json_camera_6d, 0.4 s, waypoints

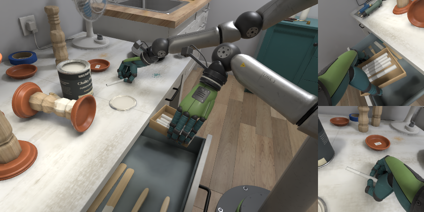R -156 -104 911, -42 88 21, -70 -46 55, 2, tips 18 33 106, 19 56 108, 6 44 74, -10 40 66, -22 39 59. L 61 57 602, -23 73 65, 54 -46 71, 86, tips 15 5 125, 21 -97 126, 4 -96 125, -13 -95 122, -28 -96 106. Camera 586, 8 -81 -58
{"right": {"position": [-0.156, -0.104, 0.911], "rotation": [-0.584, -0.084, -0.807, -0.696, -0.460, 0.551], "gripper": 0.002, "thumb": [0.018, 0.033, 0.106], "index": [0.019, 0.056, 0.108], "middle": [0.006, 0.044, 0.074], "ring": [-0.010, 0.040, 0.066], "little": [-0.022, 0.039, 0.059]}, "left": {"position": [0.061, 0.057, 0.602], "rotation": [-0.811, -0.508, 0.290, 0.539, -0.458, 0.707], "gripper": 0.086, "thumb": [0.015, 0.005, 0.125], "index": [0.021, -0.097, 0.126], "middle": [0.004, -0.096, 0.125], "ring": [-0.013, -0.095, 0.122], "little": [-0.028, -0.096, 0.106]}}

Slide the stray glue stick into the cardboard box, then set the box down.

{"right": {"position": [-0.155, -0.108, 0.908], "rotation": [-0.583, -0.085, -0.808, -0.696, -0.460, 0.551], "gripper": 0.000, "thumb": [0.018, 0.039, 0.103], "index": [0.020, 0.050, 0.105], "middle": [0.006, 0.044, 0.069], "ring": [-0.010, 0.040, 0.062], "little": [-0.021, 0.040, 0.056]}, "left": {"position": [0.061, 0.057, 0.602], "rotation": [-0.811, -0.508, 0.290, 0.539, -0.458, 0.707], "gripper": 0.071, "thumb": [0.013, -0.013, 0.127], "index": [0.021, -0.089, 0.127], "middle": [0.005, -0.092, 0.125], "ring": [-0.012, -0.093, 0.122], "little": [-0.028, -0.095, 0.107]}}
